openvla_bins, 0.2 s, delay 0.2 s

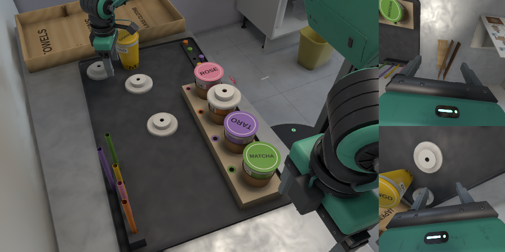R -245 -197 1016, 1 64 77, -3 77 -64, 69. L 163 129 440, 1 64 77, 35 72 -61, 99. Camera 1516, -1 -65 -76

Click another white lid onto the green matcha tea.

106 117 157 128 138 138 159 128 128 128 128 128 128 229
